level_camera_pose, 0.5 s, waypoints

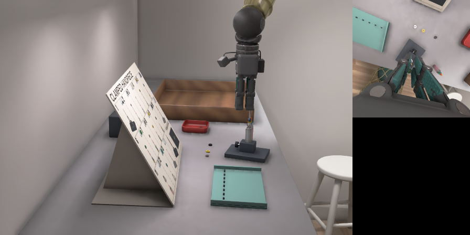R 204 333 1309, 0 100 1, 3 -1 100, 12. Camera 497, 0 28 96, 100 -2 0
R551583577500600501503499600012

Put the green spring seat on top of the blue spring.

R551584578500600501503499600009
